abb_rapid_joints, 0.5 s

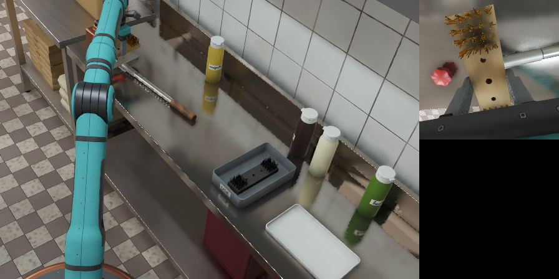R joints -70 38 52 0 90 -135, 393 892 77, 0 0 -100, 41 -91 0, 51. Camera 39 -733 1210, 32 64 -70, 93 -36 10
MoveAbsJ [-69.6,37.7,52.5,-0.3,89.7,-134.6], vmax, fine, tool0;
g_MoveTo 51.4;

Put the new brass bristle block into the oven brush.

MoveAbsJ [-70.3,39.0,51.9,-0.1,88.6,-134.0], vmax, fine, tool0;
g_MoveTo 41.4;
